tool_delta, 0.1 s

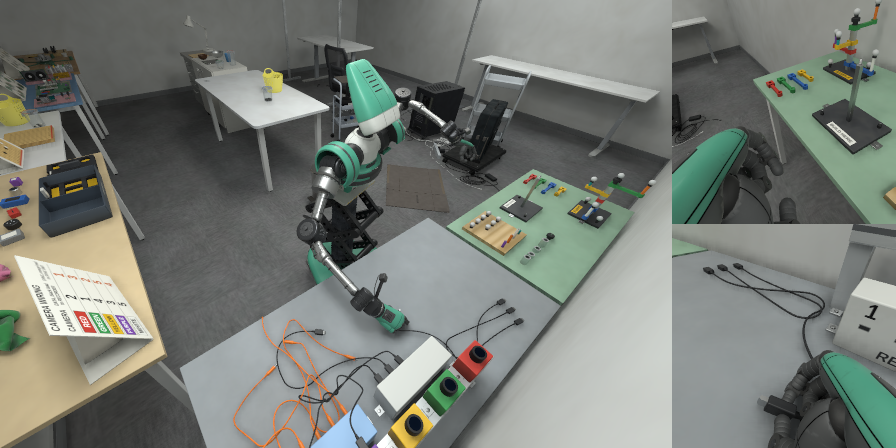R 255 972 543, 30 86 41, 80 1 -60, 1, tips 18 34 106, 19 55 108, 6 45 63, -10 42 56, -22 42 52. L 732 758 1338, 23 88 -43, -89 0 -46, 14, tips 17 -27 107, 17 -68 108, 6 -43 74, -10 -40 66, -21 -39 59. Base. Camera 1748, 2 68 74, 100 -2 0

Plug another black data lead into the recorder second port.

R500500500500500500499t500498500i500504498m500499505r500499504l500499502 L500500500500500500499t500500500i500500500m500500500r500500500l500500500 B500500500
